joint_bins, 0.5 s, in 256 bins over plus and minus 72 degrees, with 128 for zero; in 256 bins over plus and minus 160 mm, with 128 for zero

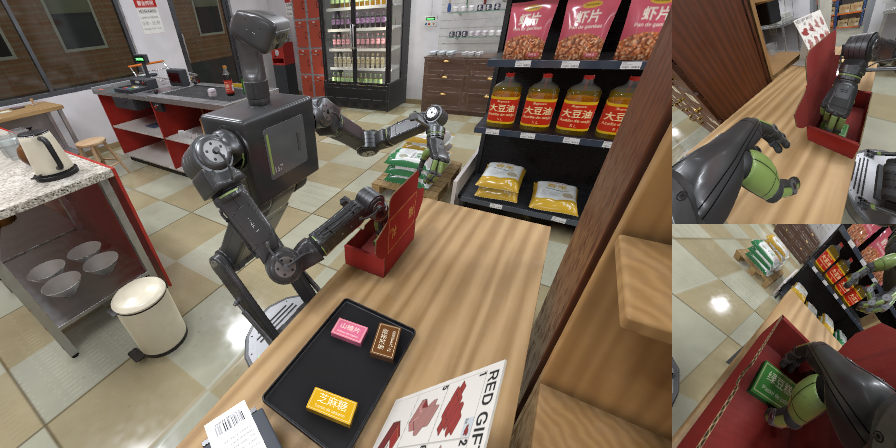R joints 35 2 -61 98 42 -74 -24, 350 149 832, 11 1 -99, -1 100 1, 64, tips 15 7 125, 24 86 126, 6 86 125, -10 41 64, -21 39 58. L joints 10 52 16 98 94 -99 -20, 379 368 966, -26 -34 -91, -78 62 -1, 44, tips 15 -17 124, 23 -76 126, 6 -76 125, -10 -40 66, -21 -39 60. Torso joints 436. Base. Camera 722 -636 1477, -49 67 -56, 83 56 -7

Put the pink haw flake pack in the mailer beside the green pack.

135 141 141 156 145 106 134 169 128 128 128 128 128 128 128 128 128 128 127 129 128 128 129 128 128 128 128 128 128 128 118 128 128 128 128 128 128 128 128 128 128 128 128 128 128 128 128 128 128 128
